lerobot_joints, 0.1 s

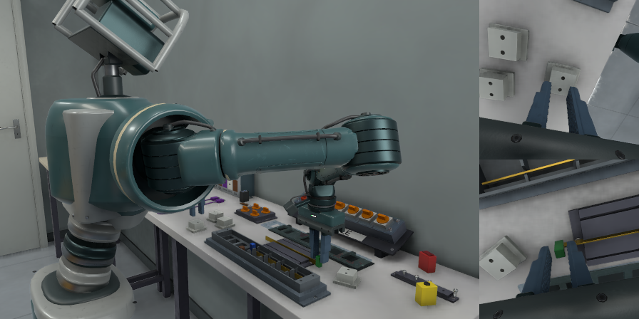R joints 97 42 -115 104 -90 69 -119, 445 -187 885, 0 0 -100, 0 100 0, 22. L joints 100 61 -115 132 -97 75 -16, 331 226 911, 1 0 -100, -100 -6 -1, 22. Torso joints 401. Base. Camera -203 -780 1288, 56 81 -18, 82 -57 -1
{"right_j1.pos": 97.2, "right_j2.pos": 42.1, "right_j3.pos": -114.8, "right_j4.pos": 104.3, "right_j5.pos": -89.5, "right_j6.pos": 69.1, "right_j7.pos": -119.2, "right_grip.pos": 20, "left_j1.pos": 100.5, "left_j2.pos": 61.2, "left_j3.pos": -114.6, "left_j4.pos": 132.0, "left_j5.pos": -97.1, "left_j6.pos": 75.1, "left_j7.pos": -15.7, "left_grip.pos": 20, "t1.pos": 401.4, "forward.pos": 0.0, "left.pos": 0.0, "turn_left.pos": 0.0}

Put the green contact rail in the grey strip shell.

{"right_j1.pos": 97.2, "right_j2.pos": 42.1, "right_j3.pos": -114.8, "right_j4.pos": 104.3, "right_j5.pos": -89.5, "right_j6.pos": 69.1, "right_j7.pos": -119.2, "right_grip.pos": 0, "left_j1.pos": 100.5, "left_j2.pos": 61.2, "left_j3.pos": -114.6, "left_j4.pos": 132.0, "left_j5.pos": -97.1, "left_j6.pos": 75.1, "left_j7.pos": -15.7, "left_grip.pos": 20, "t1.pos": 401.4, "forward.pos": 0.0, "left.pos": 0.0, "turn_left.pos": 0.0}
